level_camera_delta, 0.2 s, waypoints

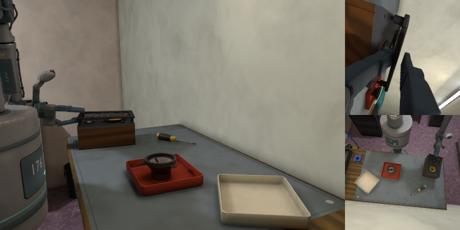R -379 200 1108, 96 11 27, 11 -99 3, 18. Base. Camera 1140, 0 19 98, 100 2 0

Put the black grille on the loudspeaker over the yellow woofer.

R500502499496500512499 B499499500
